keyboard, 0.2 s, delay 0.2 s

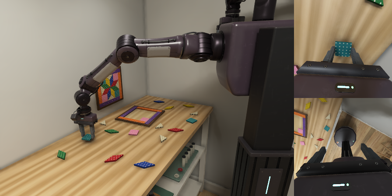R 434 56 1015, 0 100 0, 100 0 -6, 110. L -329 494 850, 0 100 0, -96 0 29, 48. Base. Camera 528, -1 33 94, 100 4 0

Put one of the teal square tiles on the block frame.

L> d31 r4 w42 e2 x10
